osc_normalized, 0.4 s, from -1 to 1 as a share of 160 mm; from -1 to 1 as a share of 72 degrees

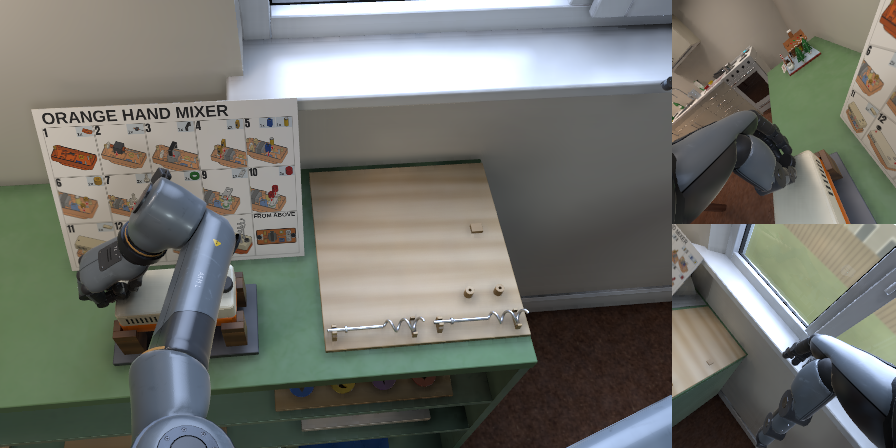R 421 -331 405, 0 0 -100, 100 0 0, 96, tips 17 -13 122, 29 106 123, 6 107 125, -18 107 121. L 609 482 156, 0 0 -100, -14 -99 0, 16, tips 17 -30 123, 25 -63 124, 6 -63 123, -13 -40 62. Camera 104 381 1011, 48 -24 -84, -41 -91 4

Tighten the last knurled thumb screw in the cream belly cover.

[0.002, 0.003, 0.000, 0.000, 0.000, 0.000, -1.00, 0.000, 0.000, 0.000, 0.000, 0.000, 0.000, 0.000, 0.000, 0.000, 0.000, 0.000, 0.000, -0.004, -0.012, -0.002, -0.004, 0.000, -0.629, 0.97, 0.000, 0.000, 0.000, 0.000, 0.000, 0.000, 0.000, 0.000, 0.000, 0.000, 0.000, -0.017]
